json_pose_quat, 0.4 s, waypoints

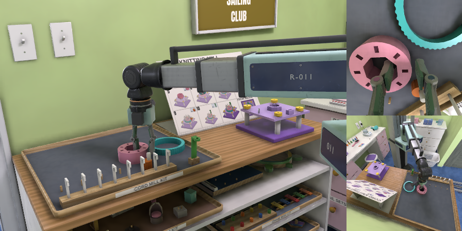R 599 -337 39, 0 0 -100, -98 20 0, 37. Base. Camera 471 619 421, 3 -96 -28, -100 -2 -5
{"arm": {"position": [0.599, -0.337, 0.039], "rotation": [0.001, -0.634, 0.773, -0.001], "gripper": 0.037}, "base": [0.000, 0.000, 0.000]}

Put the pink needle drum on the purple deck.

{"arm": {"gripper": 0.000}}
